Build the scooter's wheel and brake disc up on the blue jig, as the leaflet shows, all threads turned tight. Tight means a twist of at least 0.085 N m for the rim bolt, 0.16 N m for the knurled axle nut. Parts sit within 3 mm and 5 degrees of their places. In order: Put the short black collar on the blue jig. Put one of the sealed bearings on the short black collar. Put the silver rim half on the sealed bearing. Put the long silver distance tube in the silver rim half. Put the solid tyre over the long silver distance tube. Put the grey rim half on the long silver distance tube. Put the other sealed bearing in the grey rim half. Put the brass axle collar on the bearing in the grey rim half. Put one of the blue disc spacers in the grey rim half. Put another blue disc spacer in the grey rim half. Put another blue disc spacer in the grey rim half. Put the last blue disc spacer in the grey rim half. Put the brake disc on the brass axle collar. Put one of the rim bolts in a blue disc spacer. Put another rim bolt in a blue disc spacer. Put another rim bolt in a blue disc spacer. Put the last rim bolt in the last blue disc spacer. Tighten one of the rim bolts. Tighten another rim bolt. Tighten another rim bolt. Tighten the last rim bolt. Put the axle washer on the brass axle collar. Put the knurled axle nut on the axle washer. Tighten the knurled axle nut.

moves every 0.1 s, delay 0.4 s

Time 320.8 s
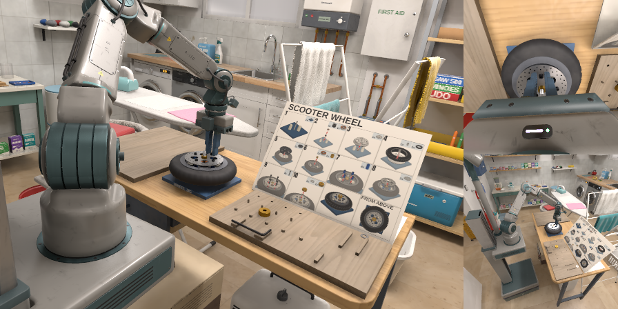C520 R490596512500600500589500454015e428497466

R500500499500441501500
R500500500500440501500e517492492
R500500500500440501500
R500500500500441500500
R500500500500441500500
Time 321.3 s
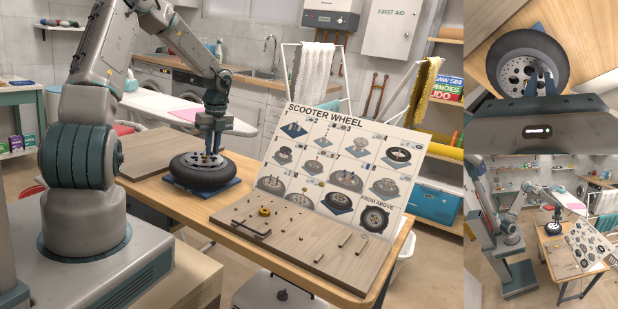C520 R490596512500600500584500554015e437491460

R500499500500441501500
R500500500500441501500
R500500500501441501500
R500500499501440500500
R500500499500440500500
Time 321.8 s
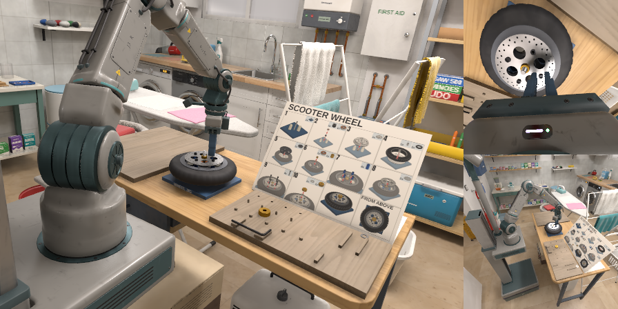C520 R490596512500600500493500600015e446487456

R500500500500441500500
R500499500500441500500
R500499500500441500500
R500500500500440500500e514500495
R500501500500440501500
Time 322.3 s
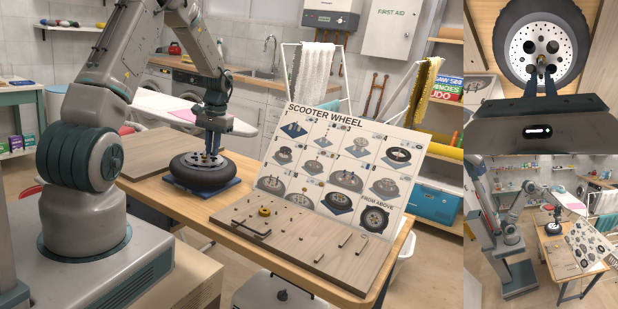C520 R490597512500600500409500542015e456485451

R500500500500441501500
R501499500500441500500
R500500500500441500500
R500500500500441500500
R500500500501441500500
